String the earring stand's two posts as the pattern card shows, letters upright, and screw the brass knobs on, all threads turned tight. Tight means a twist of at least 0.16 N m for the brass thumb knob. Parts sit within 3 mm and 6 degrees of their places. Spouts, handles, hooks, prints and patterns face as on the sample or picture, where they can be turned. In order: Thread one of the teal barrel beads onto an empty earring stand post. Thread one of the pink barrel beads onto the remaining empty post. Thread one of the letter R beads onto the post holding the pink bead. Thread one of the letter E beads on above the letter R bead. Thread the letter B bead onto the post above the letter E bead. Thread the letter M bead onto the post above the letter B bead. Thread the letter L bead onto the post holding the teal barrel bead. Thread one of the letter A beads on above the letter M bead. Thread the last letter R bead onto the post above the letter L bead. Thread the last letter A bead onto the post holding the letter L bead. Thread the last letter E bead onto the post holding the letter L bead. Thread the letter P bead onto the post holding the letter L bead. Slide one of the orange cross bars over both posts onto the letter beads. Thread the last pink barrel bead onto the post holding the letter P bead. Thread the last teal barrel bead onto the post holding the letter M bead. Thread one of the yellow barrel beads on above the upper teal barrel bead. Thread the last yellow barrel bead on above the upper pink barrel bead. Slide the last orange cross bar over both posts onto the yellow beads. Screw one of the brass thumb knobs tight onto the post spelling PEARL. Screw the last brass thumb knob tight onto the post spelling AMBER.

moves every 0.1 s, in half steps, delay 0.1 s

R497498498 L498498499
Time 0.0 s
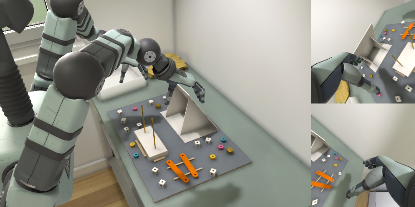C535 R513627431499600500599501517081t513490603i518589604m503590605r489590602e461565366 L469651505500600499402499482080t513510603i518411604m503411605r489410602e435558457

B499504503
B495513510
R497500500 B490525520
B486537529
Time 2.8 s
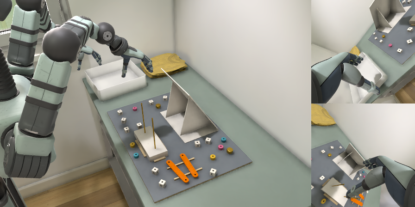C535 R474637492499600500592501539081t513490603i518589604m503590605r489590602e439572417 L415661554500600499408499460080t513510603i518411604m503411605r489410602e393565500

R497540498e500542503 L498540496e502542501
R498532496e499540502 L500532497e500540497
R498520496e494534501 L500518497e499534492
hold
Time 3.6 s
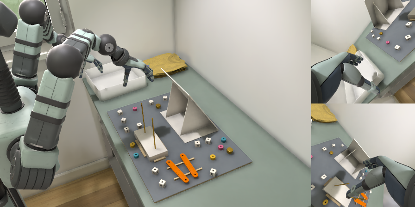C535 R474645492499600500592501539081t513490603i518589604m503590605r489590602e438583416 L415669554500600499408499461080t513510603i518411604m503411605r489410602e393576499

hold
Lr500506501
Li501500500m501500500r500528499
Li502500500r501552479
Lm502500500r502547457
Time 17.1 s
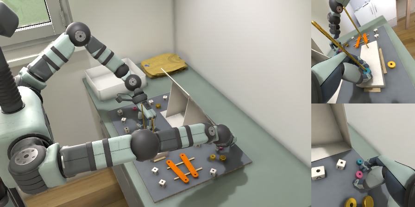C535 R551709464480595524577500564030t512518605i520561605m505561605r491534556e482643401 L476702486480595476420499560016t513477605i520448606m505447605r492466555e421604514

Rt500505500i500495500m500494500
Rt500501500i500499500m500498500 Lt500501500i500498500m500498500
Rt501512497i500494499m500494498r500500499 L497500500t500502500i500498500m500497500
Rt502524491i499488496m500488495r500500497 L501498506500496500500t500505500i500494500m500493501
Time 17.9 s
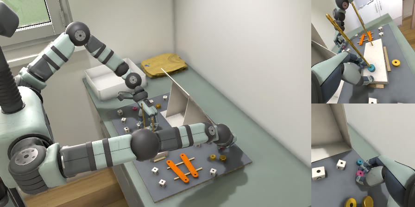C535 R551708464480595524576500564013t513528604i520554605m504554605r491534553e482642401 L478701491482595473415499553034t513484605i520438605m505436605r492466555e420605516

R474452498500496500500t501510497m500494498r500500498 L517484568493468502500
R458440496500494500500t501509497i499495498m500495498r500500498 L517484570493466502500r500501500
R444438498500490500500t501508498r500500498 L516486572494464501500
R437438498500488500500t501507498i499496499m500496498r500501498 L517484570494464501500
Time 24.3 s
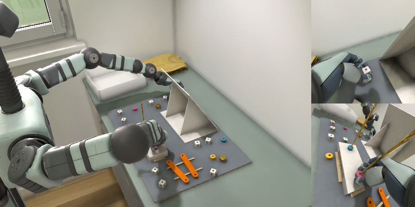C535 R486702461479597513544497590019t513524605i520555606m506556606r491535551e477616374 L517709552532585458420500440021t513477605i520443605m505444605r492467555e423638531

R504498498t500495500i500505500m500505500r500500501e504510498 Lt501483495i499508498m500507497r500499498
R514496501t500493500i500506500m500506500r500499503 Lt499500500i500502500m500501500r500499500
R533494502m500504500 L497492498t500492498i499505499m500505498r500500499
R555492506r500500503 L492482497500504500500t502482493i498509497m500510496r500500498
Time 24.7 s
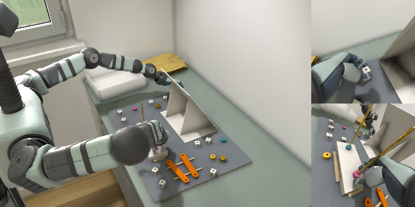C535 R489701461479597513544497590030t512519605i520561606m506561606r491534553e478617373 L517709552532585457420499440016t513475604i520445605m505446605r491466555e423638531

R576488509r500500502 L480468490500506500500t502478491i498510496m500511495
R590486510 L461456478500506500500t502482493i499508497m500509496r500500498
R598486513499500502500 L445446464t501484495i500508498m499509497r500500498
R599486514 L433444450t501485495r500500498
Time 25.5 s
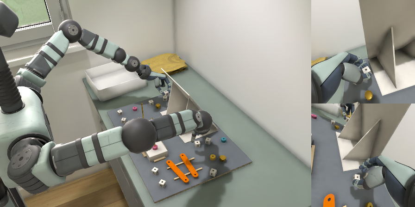C535 R528697468476596512544500590033t512517604i520562606m506562606r491534555e481625391 L498690535531585457418500442014t513474604i520446605m505447605r492466550e409608532

R558512519 L462452424500504500500t500495499i500502500m500503499
R536514515 L464450421500506500500t500496499m500502500r500499499
R516510509 L466448415499506502500t500497499i500501499r500500501
R504504501 L470446410500508503500t500498499i500501499m500502499r500500502
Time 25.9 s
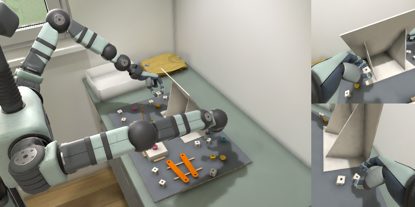C535 R539701473476596512544500590033t512517605i520562606m506562606r491534555e480639406 L491679518529585456417500445016t513474605i520446606m505446606r491464548e401595526

R500500497500500500500 L474446408502508501500r500501503
L481448408500508500500t500497499
L485452406500510500500t501492498i500503500m500504499
L489454404500510500500t501486496i499506499m500506498r500500499
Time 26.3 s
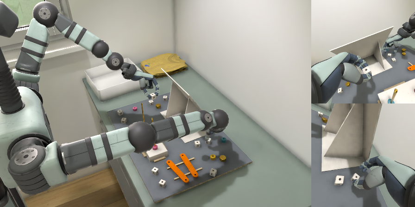C535 R540701473475596512544500590033t512517604i520562606m506562606r491534555e479643409 L486668498526585454414500450016t513475604i520446605m505447605r492465551e396584516

L492458401500510500500t501483495i499508498m499508497r500499498
L496468399500510500500t501485496i499507498
L498480399499510502500t501488496i499506498m500507497r500499498
L501494408497510500500t501491498i500505499m500505498r500499498
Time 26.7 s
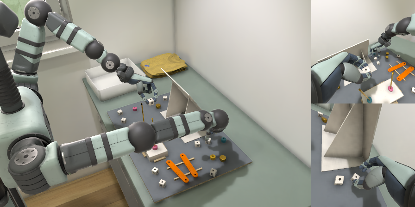C535 R540701473476596512545500590033t512517605i520562606m506562606r491534555e479643409 L485660477523585453410500456014t513473604i520446605m505447605r491465549e395578504

L502504424498508499500t500494498i500503499m500504498
L501508448t500496499i500502499m500503499
L500506470500502500500t500497499m500502499r500501501
L498502489500502500500i500501500r500501502
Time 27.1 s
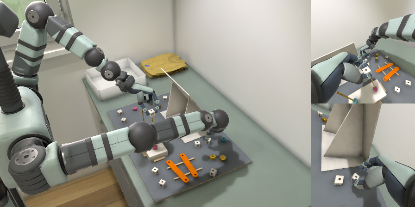C535 R540701473475596512545500590033t512517605i520562606m506562606r491534555e479643409 L486661462520585451408499460015t513475604i520446605m505447605r491464547e399578495

Lt500494499i500502500m500503499
L497500500t501491498i499503500m500504499
Li499504499r500500499
Lt500494498i499503499
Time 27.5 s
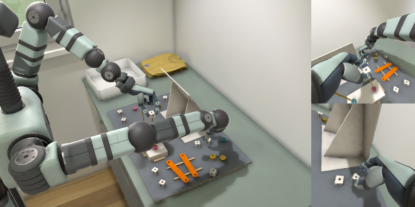C535 R540701473476596512545500590033t512517605i520562606m506562606r491534555e479643409 L486662461520585451408499461015t513474604i520446606m505447605r491465549e399578494

Lt500496499i500502499m500503499
Lt500497499m500502499r500500501
Li500501500r500500502
Lt500496499
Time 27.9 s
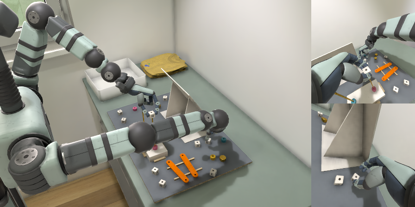C535 R540701473476596512545500590033t512517605i520562606m506562606r491534555e479643409 L486662461520585451408499461016t513475604i520446605m505447605r491465549e399578494

Lt500494499i500502500m500503499
R493496500 L499498502t500493499i500503499
R491496498 Lt500494499r500500499
Lt500496499i500502499
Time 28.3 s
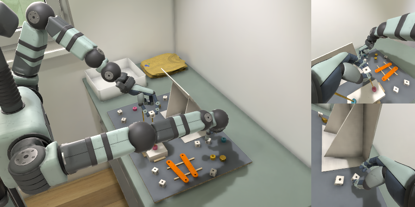C535 R539701473476596512544500590033t512517605i520562606m506562606r491534555e479642409 L486662462520585451408499461015t513475605i520446605m506447605r491465550e399578494

Lt500497499r500501500
Li500501500m500502499r500501501
Lt500498499r500501502
R496504499 L497502500501502498500t501497499r500500502
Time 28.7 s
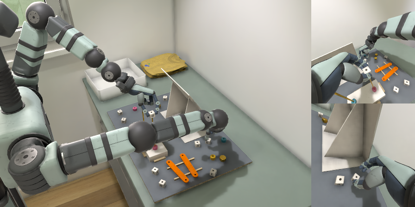C535 R539701473476596512545500590033t512517604i520562606m506562606r491534555e479641408 L486662462520585451408499461016t513475605i520446605m506447605r492466550e399578494

R496510499 L499506502500504497500t501495499
R496520499 L499508502t501492498i499503499m499503499
R496526499 L499508502500502500500t501490498i499504499m499504499r500499498
R494526498 L497510500t500492498
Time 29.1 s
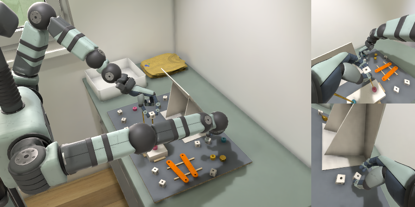C535 R539704473475596512545500590033t512517605i520562606m506562606r491534555e479644409 L486663462520585451407500463015t514475604i520446605m505447605r491465552e400579495

R494520498 L497512500
R496510499 L496526499t500494499i500503499r500499498
L497542500t500496499i500502499m500503499r500500499
L498560499t500497499m500502499
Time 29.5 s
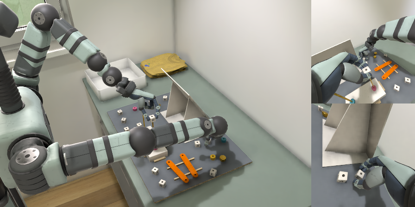C535 R539708473475596512545500590033t512517605i520562606m506562606r491534555e479648410 L486668462519585451407500463015t513475605i520446605m505447605r491464549e403580495

L498574499t500497499i500501500r500501502
L497580500
L497582500t500493498i500502499m500503499
L497574500t500492498i499504499r500500499
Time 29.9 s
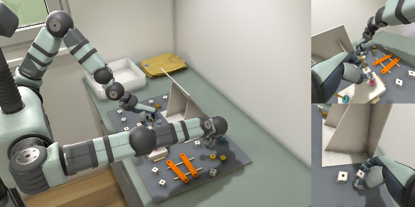C535 R539708473475596512545500590033t512517605i520562606m506562606r491534555e478648410 L486684462519585451407500463016t513475604i520446605m505447605r491465550e413587496

L498566499m500504499
L497548500t501490497i499504499m500505498r500499498
L497528500r500499498
L497512500t501491498
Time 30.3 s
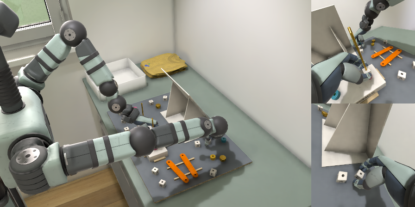C535 R540708473475596512545500590033t512517604i520562606m506562606r491534555e479648410 L486697462519585451407500463015t513474604i520446605m505447605r491464549e422596496

Lt500492498
hold
Lm500504499r500500499
Rt500501500i500498500m499498500 Lt500493498i500503499
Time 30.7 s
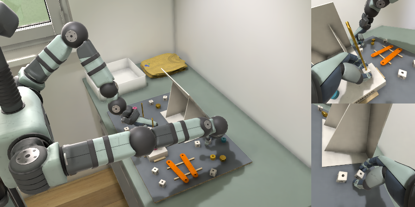C535 R540708473476596512545500590033t512517605i520562606m506562606r491534555e479648410 L486698462519585451407500463015t513474604i520446605m505447605r491464548e423597496

Rt500505500i500495500m499495500 Lt500497500i500501500m500502500
Ri500494500m500494500 L498500499t500501500i500499500m500500499r500500501
Rt500505500i500494500m500494500 Lr500500501
Rt500504500i500496500 Li500499500m500499500
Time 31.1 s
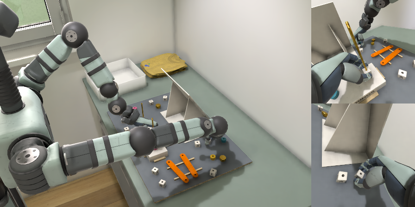C535 R540708473476596512545500590024t513521605i520557606m505557606r491534555e479648410 L486698462519585451407500463017t513476605i520445605m505446605r491464547e423597496

Rt500501499m500498499 Lt500501500i500499500m500499500
Rt501511497i499493498m500494497r500500499 Lt500502500i500498500m500498500
Rt500501500i500499500m500499500r500500501 Lt500506500i500494500m500494500r500501501
Rt500503500i500497499m500498500r501500500 Lt500507500i500494500m500493500r500501504
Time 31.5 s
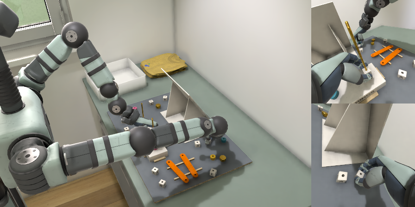C535 R539708473475596512545500590016t513524604i520553605m505553604r491534555e479648410 L486698462519585451407500463020t513477605i520443605m505445605r491464548e423597496

Rt501512497i499493498m500494498r500500498 L497490500r500501504
Rt502521492i498489496m499490495 L497478500m500497500r500501505
Rt502518494i499491497m499492497r500500497 L497456500r500501504
Rt501515496 L497434500
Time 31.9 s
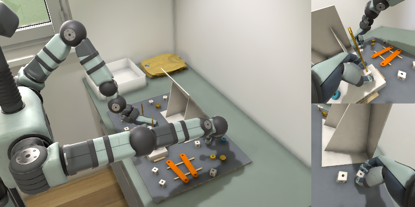C535 R540708473475596512545500590014t513525604i519552605m505552604r492534553e479648410 L486695462519585451407500463032t513483605i520438605m505438605r492466553e422596496

Rt501512496i499492498m500494498r500500498 L496414502r500500502
Rt501510497i499494498m500495498r500500498 L496400505t499500500
Rt501507498i499496499m500497499r500500498 L497394508500502500500
Rt500505499i500497499m500498499r500500498 L495394514500504500500
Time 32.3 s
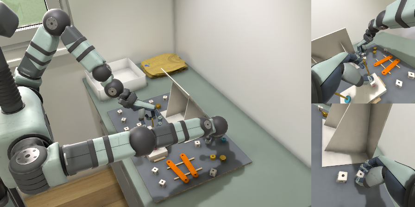C535 R539708473475596512545500590015t513525604i520552605m505552605r492534551e479648410 L486676462519585451407500463033t513484605i520438605m505438605r492466555e411585496

R494498498t500504499r500501498 L491400526503504500500
Rr500501499 L490402537503506500500
Ri500498500m500499500r500501500 L486412552503510502500
Rt501506499m500498500 L485422566503512502500
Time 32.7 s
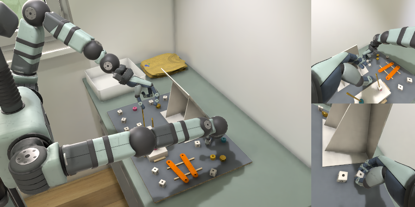C535 R539708473475596512545500590016t512523604i520552605m505552605r492535549e479648410 L484654469517586451405501467033t512484605i520438605m505438605r492466556e395577500

Rt501508498i499497499m500497499 L486438579506512502500
Rt501506499m500497499 L488450589507514500500
R495494496t500504499i499497499m500498499 L494462595507516500500
R495488496498502499500t500503499 L498472599509518502500
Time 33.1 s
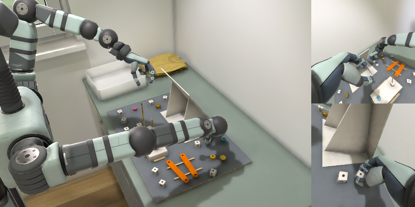C535 R539708473475596512545500590016t513524604i520552605m505553605r492535549e479648410 L481642487512588454403501477033t512484605i520438605m505438605r492466556e383577509

R492480494498506499500r500500501 L504482601509518502500
R487472490500510500500t501505499 L509488602509518502500
R481462486503512500500t501508498i500497499m500497499 L514496601509518502500
R470458480500514500500r500500499 L520504597509518502500
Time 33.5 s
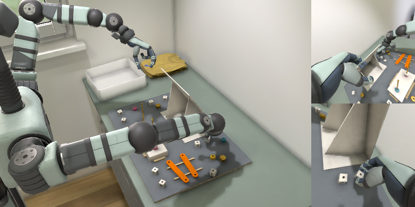C535 R538704472477596513549500587016t513523604i520552605m505552605r492535550e480640405 L482638510504591458400500491033t512484605i520438605m505438605r492466556e383581518

R461452478500518500500t501508498i500496499 L525512596507518500500
R453450480500518500500i499496499r500501498 L528520596507516500500
R449450484500516500500 L531534588508516499500
R448450489500516500500 L534544581508516499500
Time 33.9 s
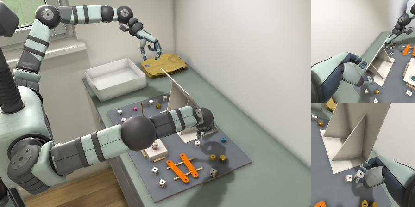C535 R530693468479597516560500580015t513524604i520552605m505552605r492536548e480624392 L488642531498593463400500504033t512484605i520438605m505438605r492466556e393590526

R449450494499516502500 L536558572506512499500
R448450496499516502500 L533570562506510499500
R449450494500516500500 L527582550504510498500
R449450494500516500500 L521590536504508498500
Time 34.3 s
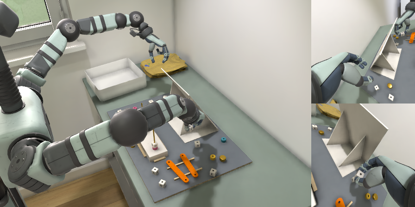C535 R519683467481597518570500572016t513524604i520552605m505552605r492536548e476612384 L495656547495595468401499514033t512484605i520438605m505438605r492466556e407607533

R446450495500518500500 L515596524
R446452495500518500500 L509598514501502498500
R446452492500518500500 L504600508501502498500
R446454492499520502500 L502602504
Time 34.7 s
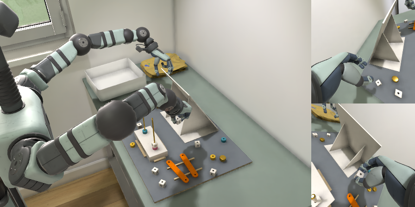C535 R508672465485597520579500562015t513524604i520552605m505552605r492536548e471602379 L498678553494595469402500518033t512484605i520438605m505438605r492466556e414624536

R444456491499520502500 L500594500
R443458492500518500500 L498584499
R443464490500516500500 L497562498
R446470489500516500500 L498540496
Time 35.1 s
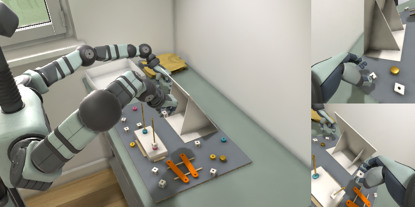C535 R496663464488597522587500550015t513524604i520552605m505552605r492536548e464594377 L499698554494595469402500518033t512484605i520438605m505438605r492466556e417637537

R453480490500514500500 L498518496
R462492491500512500500
R473502492499508502500
R482506494
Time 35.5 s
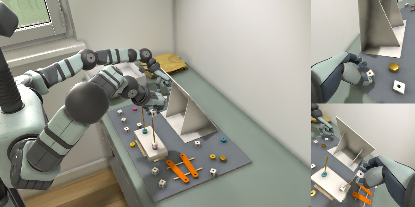C535 R487660462490597523591500540015t513524604i520552605m505552605r492536548e458588377 L499702553495595469402500518033t512484605i520438605m505438605r492466556e418642536

R491504496500502500500
R497500498
hold
hold
hold
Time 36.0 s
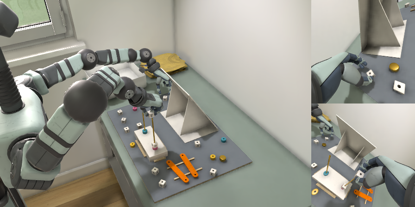C535 R486661461490597523592500539015t513524604i520552605m505552605r492536548e457587377 L499702554495595469402500518033t512484605i520438605m505438605r492466556e418642536

hold
R501500498 L496498495
L495498494
R500500497
hold
L498496496
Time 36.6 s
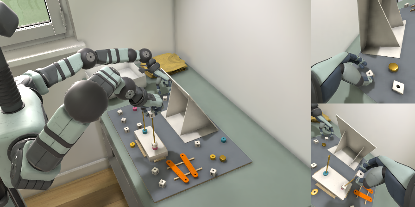C535 R486661461490597523592500539015t513524604i520552605m505552605r492536548e457587377 L499702553494595469402500518033t512484605i520438605m505438605r492466556e417641536

hold
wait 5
R501502498503504500500 L498506496
R501506498505508496500 L498514496
R500510497 L497522498
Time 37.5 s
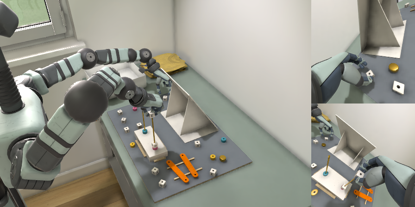C535 R486661461491597524592500538015t513524604i520552605m505552605r492536548e457587378 L499702553495595469402500518033t512484605i520438605m505438605r492466556e418641536

R498510499 L497524498
R498514499 L498522496
R498520499 L498514496
R498538499 L498508496
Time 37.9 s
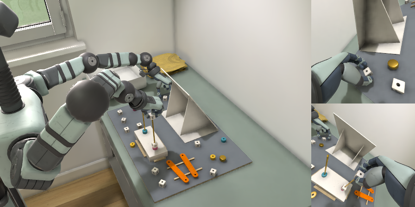C535 R487664462493596526593498536015t513524604i520552605m505552605r492536548e458588379 L499708553495595469402500518033t512484605i520438605m505438605r492466556e418646536

R498556499
R500574497e539538522
R500584497 L495496496
R498582496
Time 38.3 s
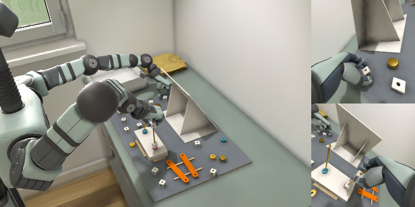C535 R487676462492596525593498536015t513524604i520552605m505552605r492536548e463593382 L499709553495595469402500518033t512484605i520438605m505438605r492466556e419648535

R497572498
R497550498
R498528499
R498512499
